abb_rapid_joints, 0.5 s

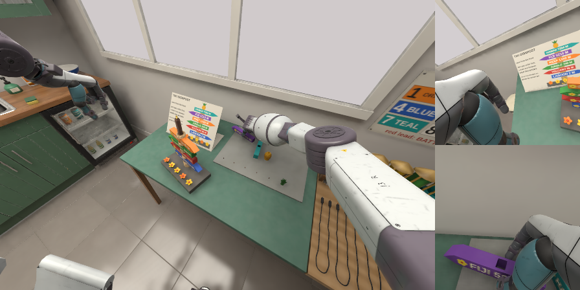R joints 86 7 -112 42 50 -42 111, 972 -15 46, 22 30 -93, 80 -60 0, 20, tips 22 29 153, 23 85 155, 8 54 93. L joints 101 100 -78 120 77 -68 33, 509 567 446, 1 0 -100, -98 -17 0, 26, tips 22 -26 153, 22 -90 155, 9 -54 92. Torso joints 549. Base. Head 12 46. Camera 134 17 750, 68 15 -71, 22 -98 0
T_ROB_R: MoveAbsJ [86.3,6.6,-112.4,42.0,50.3,-41.5,111.1], vmax, fine, tool0;
T_ROB_R: g_MoveTo 20.1;
T_ROB_R: Set_thumb [21.6,29.0,153.2];
T_ROB_R: Set_index [23.0,84.7,155.0];
T_ROB_R: Set_middle [8.1,54.4,93.2];
T_ROB_L: MoveAbsJ [100.8,100.3,-78.1,120.4,76.5,-67.6,33.0], vmax, fine, tool0;
T_ROB_L: g_MoveTo 25.6;
T_ROB_L: Set_thumb [22.0,-26.3,153.2];
T_ROB_L: Set_index [21.9,-90.2,154.8];
T_ROB_L: Set_middle [8.8,-54.5,92.4];
Set_torso [548.6];
Set_base [0.0,0.0,0.0];
Set_head [12.5,45.6];

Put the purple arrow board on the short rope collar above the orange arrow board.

T_ROB_R: MoveAbsJ [86.0,6.4,-112.4,41.6,50.1,-41.4,111.2], vmax, fine, tool0;
T_ROB_R: g_MoveTo 12.1;
T_ROB_R: Set_thumb [21.8,36.8,153.2];
T_ROB_R: Set_index [23.1,83.2,155.1];
T_ROB_R: Set_middle [8.0,54.5,93.4];
T_ROB_L: g_MoveTo 25.5;
T_ROB_L: Set_thumb [22.6,-26.2,153.1];
T_ROB_L: Set_index [22.2,-89.6,154.8];
T_ROB_L: Set_middle [8.7,-53.9,91.7];
Set_head [12.4,45.6];
